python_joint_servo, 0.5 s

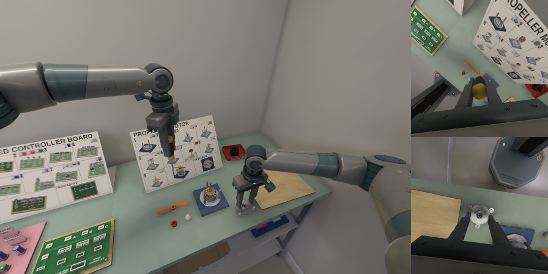R joints 66 52 -83 117 72 -86 55, 510 -271 36, 0 0 -100, -16 99 0, 52. L joints 109 16 -101 88 -72 85 133, 620 16 287, 0 0 -100, 89 -46 0, 29. Torso joints 774. Base. Camera 143 -20 667, 80 -17 -57, -20 -98 0
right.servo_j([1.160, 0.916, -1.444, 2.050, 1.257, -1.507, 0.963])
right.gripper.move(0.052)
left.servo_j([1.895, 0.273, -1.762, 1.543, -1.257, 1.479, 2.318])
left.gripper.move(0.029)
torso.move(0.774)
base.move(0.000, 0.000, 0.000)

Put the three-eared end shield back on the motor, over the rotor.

right.servo_j([1.130, 0.909, -1.454, 2.035, 1.220, -1.482, 0.967])
left.gripper.move(0.019)
